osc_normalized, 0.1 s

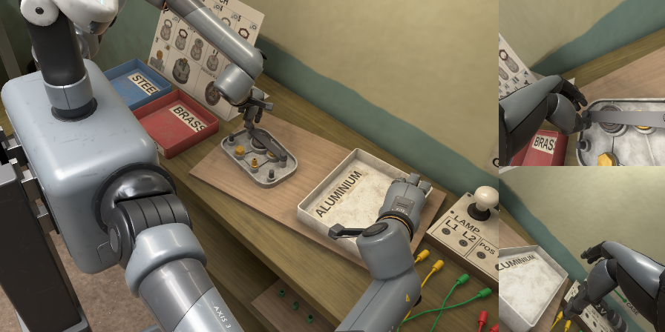R 540 -288 196, 49 19 -85, 73 45 52, 96, tips 17 -13 122, 29 106 123, 6 107 125, -18 107 121. L 515 198 75, 0 1 -100, -78 -62 0, 24, tips 16 -26 124, 25 -67 125, 6 -67 125, -13 -40 67. Camera -61 -655 969, 39 58 -72, 84 -54 2

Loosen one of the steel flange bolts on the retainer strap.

[0.000, 0.000, 0.000, 0.000, 0.000, 0.000, -1.00, 0.000, 0.000, 0.000, 0.000, 0.000, 0.000, 0.000, 0.000, 0.000, 0.000, 0.000, 0.000, -0.003, 0.003, -0.002, 0.010, 0.000, -0.215, 0.49, 0.000, 0.000, 0.000, 0.000, 0.000, 0.000, 0.000, 0.000, 0.000, 0.000, 0.000, 0.000]
